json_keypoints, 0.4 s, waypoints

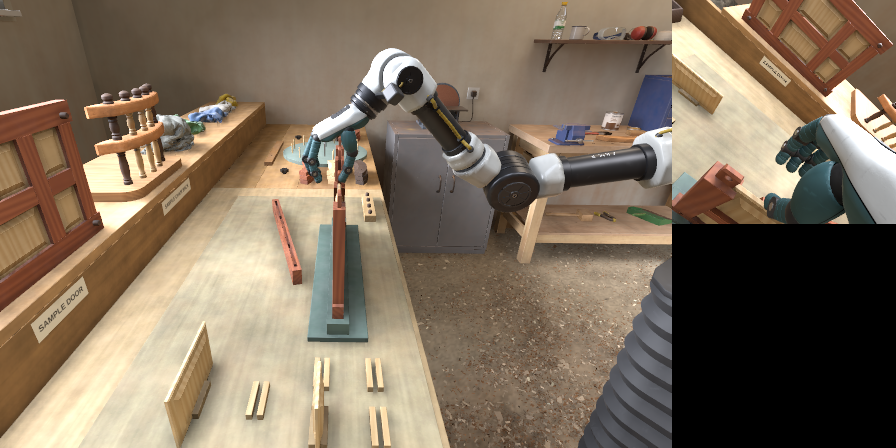R 560 -579 352, 4 -2 -100, 89 -46 5, 32, tips 15 24 124, 21 71 125, 4 70 125, -13 71 121, -27 73 109. Base. Camera 937 26 598, -49 -75 -44, -84 54 1
{"arm": {"points": [555.2, -575.7, 471.7, 537.6, -566.7, 350.5, 583.4, -590.5, 353.1], "thumb": [14.6, 23.6, 124.1], "index": [20.6, 70.6, 125.1], "middle": [3.6, 69.9, 125.1], "ring": [-12.6, 70.7, 121.3], "little": [-27.4, 72.7, 109.3]}, "base": [0.0, 0.0, 0.000]}

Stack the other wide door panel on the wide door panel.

{"arm": {"points": [579.8, -612.0, 431.1, 580.0, -606.9, 308.4, 622.1, -636.2, 318.4], "thumb": [14.8, 23.2, 124.1], "index": [20.5, 70.9, 125.1], "middle": [3.6, 70.2, 125.1], "ring": [-12.6, 71.0, 121.2], "little": [-27.5, 73.0, 109.3]}}
